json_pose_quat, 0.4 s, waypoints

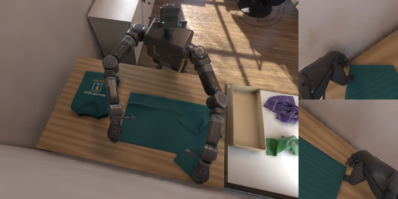R 723 -14 52, 1 1 -100, 96 27 1, 32, tips 15 23 124, 21 70 126, 4 70 125, -13 71 121, -28 73 109. L 704 504 54, 1 0 -100, -96 -27 -1, 32, tips 15 -24 124, 21 -70 125, 4 -70 125, -13 -71 122, -27 -73 109. Base. Camera 795 259 1070, -35 -19 -92, -46 89 -1
{"right": {"position": [0.723, -0.014, 0.052], "rotation": [0.001, 0.605, 0.796, 0.005], "gripper": 0.032, "thumb": [0.015, 0.023, 0.124], "index": [0.021, 0.070, 0.126], "middle": [0.004, 0.070, 0.125], "ring": [-0.013, 0.071, 0.121], "little": [-0.028, 0.073, 0.109]}, "left": {"position": [0.704, 0.504, 0.054], "rotation": [0.004, -0.796, 0.606, -0.004], "gripper": 0.032, "thumb": [0.015, -0.024, 0.124], "index": [0.021, -0.070, 0.125], "middle": [0.004, -0.070, 0.125], "ring": [-0.013, -0.071, 0.122], "little": [-0.027, -0.073, 0.109]}, "base": [0.000, 0.000, 0.000]}

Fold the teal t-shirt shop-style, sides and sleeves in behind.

{"right": {"position": [0.727, -0.007, 0.016], "rotation": [0.000, 0.605, 0.797, 0.002], "middle": [0.004, 0.070, 0.126]}, "left": {"position": [0.706, 0.516, 0.015], "rotation": [0.001, -0.796, 0.606, 0.000], "thumb": [0.015, -0.023, 0.125], "index": [0.021, -0.071, 0.126]}}
